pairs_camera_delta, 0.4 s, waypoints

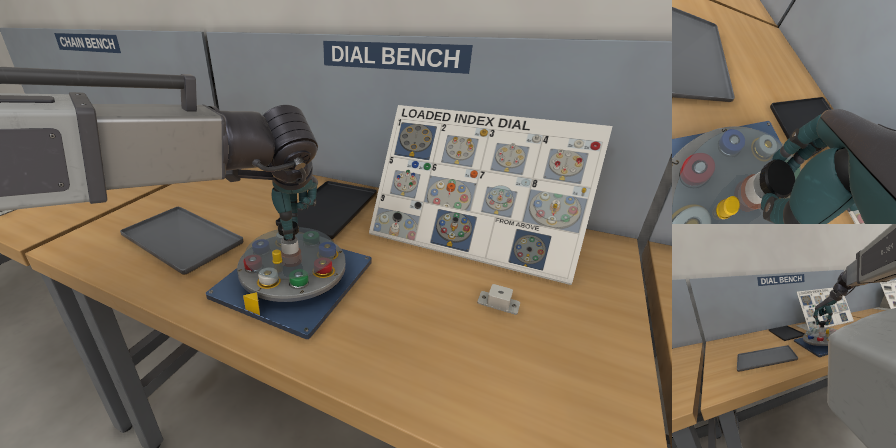R -87 5 749, 2 87 49, -8 -49 87, 31, tips 16 25 122, 24 71 123, 6 70 123, -8 28 65, -17 31 57. Base. Camera 494, -3 -87 -50

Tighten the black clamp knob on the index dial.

position x=+0 y=-1 z=+0 rotation rx=+1.5 ry=+41.5 rz=+23.0 grip=-14 thumb thumb_x=+1 thumb_y=+15 thumb_z=-4 index index_x=-1 index_y=-5 index_z=-1 middle middle_x=+0 middle_y=-6 middle_z=-2 ring ring_x=+0 ring_y=+0 ring_z=-3 little little_x=+1 little_y=+0 little_z=+1 | base forward=+0 left=+0 turn_left=+0.0
